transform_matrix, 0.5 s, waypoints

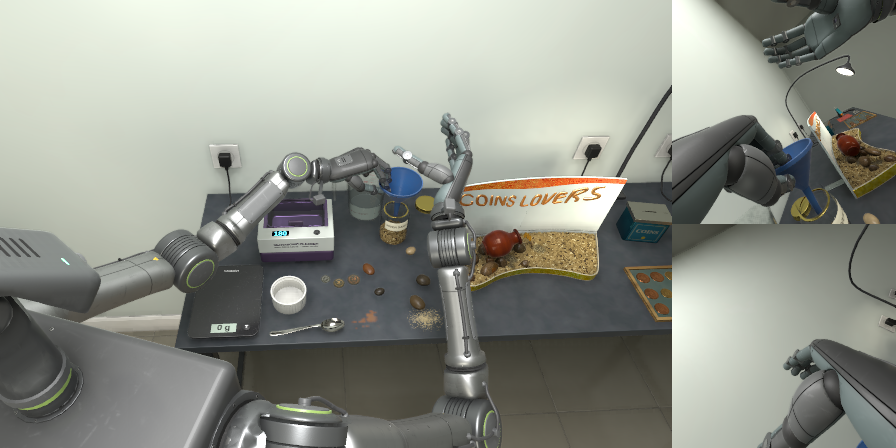R 756 -327 428, 60 76 26, 72 -65 23, 112, tips 18 -9 148, 25 121 149, 5 121 149, -15 121 144, -34 120 124. L 840 -242 198, 31 -58 -75, -42 63 -66, 0, tips 18 -45 148, 28 -60 150, 8 -62 148, -12 -51 67, -26 -50 61. Camera -82 -354 998, 68 17 -71, 26 -97 1
right matrix: -0.346 0.722 0.598 0.756 -0.051 -0.651 0.757 -0.327 0.937 0.232 0.262 0.428; gripper: 0.112; thumb: 0.018 -0.009 0.148; index: 0.025 0.121 0.149; middle: 0.005 0.121 0.149; ring: -0.015 0.121 0.144; little: -0.034 0.120 0.124
left matrix: -0.854 -0.421 0.305 0.840 -0.517 0.626 -0.584 -0.242 0.055 -0.657 -0.752 0.198; gripper: 0.000; thumb: 0.018 -0.045 0.148; index: 0.028 -0.060 0.150; middle: 0.008 -0.062 0.148; ring: -0.012 -0.051 0.067; little: -0.026 -0.050 0.061

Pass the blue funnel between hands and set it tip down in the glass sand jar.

right matrix: -0.347 0.722 0.598 0.756 -0.051 -0.651 0.757 -0.327 0.936 0.232 0.263 0.429; gripper: 0.113; thumb: 0.018 -0.010 0.148; ring: -0.015 0.121 0.145
left matrix: -0.853 -0.424 0.303 0.840 -0.518 0.624 -0.585 -0.243 0.059 -0.657 -0.752 0.157; thumb: 0.020 -0.060 0.142; index: 0.026 -0.052 0.147; middle: 0.006 -0.056 0.146; little: -0.025 -0.049 0.061
